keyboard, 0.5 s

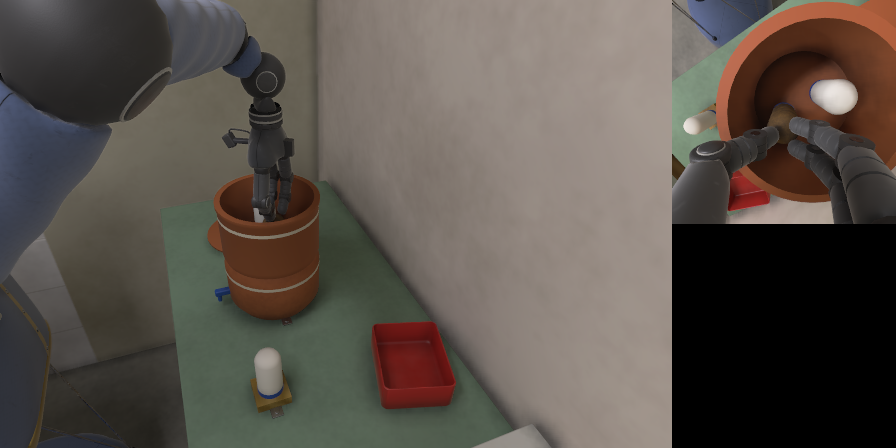R -123 490 784, 0 100 0, 23 0 97, 11, tips 0 -18 177, 15 16 178, -15 16 178. Base. Camera 761, 1 56 83, 100 -1 0

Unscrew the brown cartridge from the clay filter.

> f8
